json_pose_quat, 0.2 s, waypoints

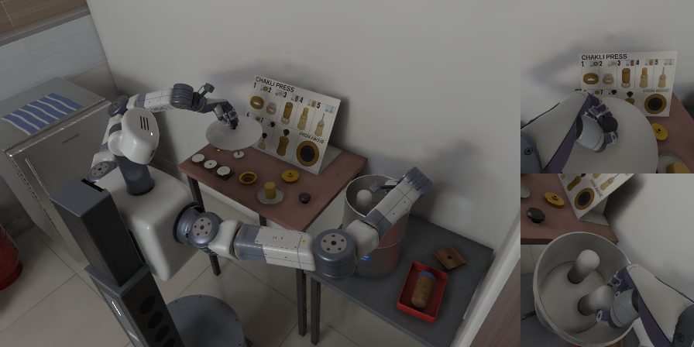R 540 -565 281, -1 0 -100, 83 56 -1, 26, tips 15 19 124, 14 76 125, 6 43 69, -10 40 61, -21 40 55. L 517 48 432, 14 -53 -84, -97 -26 0, 24, tips 16 -26 124, 21 -67 125, 4 -65 125, -11 -57 120, -28 -62 110. Base. Camera -380 -789 1210, 59 48 -65, 57 -82 -8
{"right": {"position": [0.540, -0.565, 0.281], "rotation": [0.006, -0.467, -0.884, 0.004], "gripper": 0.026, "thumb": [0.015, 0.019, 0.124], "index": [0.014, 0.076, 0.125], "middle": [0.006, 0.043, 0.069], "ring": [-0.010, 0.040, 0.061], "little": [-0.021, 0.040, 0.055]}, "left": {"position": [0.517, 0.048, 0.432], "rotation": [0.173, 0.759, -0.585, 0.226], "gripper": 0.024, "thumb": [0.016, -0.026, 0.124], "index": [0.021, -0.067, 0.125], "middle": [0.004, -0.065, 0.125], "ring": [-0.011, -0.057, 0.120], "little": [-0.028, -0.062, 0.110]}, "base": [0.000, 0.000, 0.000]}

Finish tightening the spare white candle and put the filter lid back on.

{"right": {"position": [0.540, -0.566, 0.281], "rotation": [0.002, -0.643, -0.766, 0.001], "gripper": 0.011, "thumb": [0.016, 0.034, 0.121], "index": [0.017, 0.057, 0.122], "middle": [0.006, 0.043, 0.067], "ring": [-0.010, 0.040, 0.058], "little": [-0.021, 0.040, 0.053]}, "left": {"position": [0.517, 0.048, 0.433], "rotation": [0.173, 0.760, -0.585, 0.226], "gripper": 0.009, "thumb": [0.019, -0.052, 0.116], "index": [0.020, -0.050, 0.119], "middle": [0.004, -0.057, 0.123], "ring": [-0.012, -0.058, 0.120]}}
